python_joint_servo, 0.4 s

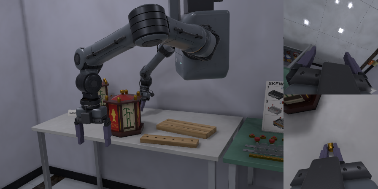R joints 17 81 -65 48 -36 48 18, 269 -720 50, 29 34 -89, 78 -63 1, 19. L joints 115 55 -128 112 -69 7 -147, 440 330 243, 0 0 -100, 94 -34 0, 94. Torso joints 509. Base. Camera 282 1315 628, -2 -97 -23, -100 3 -5
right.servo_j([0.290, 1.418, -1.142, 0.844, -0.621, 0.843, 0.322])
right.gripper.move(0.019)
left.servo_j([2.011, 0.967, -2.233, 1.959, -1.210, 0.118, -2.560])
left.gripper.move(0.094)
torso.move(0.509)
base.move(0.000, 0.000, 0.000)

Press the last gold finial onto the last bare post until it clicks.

right.servo_j([0.748, 1.413, -1.272, 0.934, -1.142, 0.440, -0.277])
right.gripper.move(0.000)
left.servo_j([2.010, 0.968, -2.234, 1.960, -1.210, 0.117, -2.560])
